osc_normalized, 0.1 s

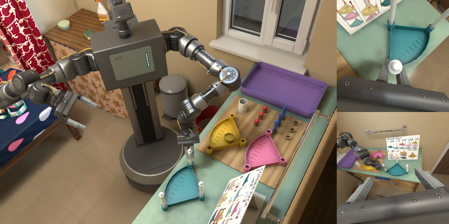R 487 -248 529, 42 74 -53, 87 -49 0, 110. L 553 153 114, 55 -12 -82, -21 -98 0, 18. Base. Camera 1391 -64 1444, -66 11 -75, 27 96 -10

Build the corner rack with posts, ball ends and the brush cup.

[0.000, 0.000, 0.000, 0.000, 0.000, 0.000, -1.00, 0.000, 0.006, 0.006, 0.000, 0.000, 0.000, 0.28, 0.000, 0.000, 0.000]
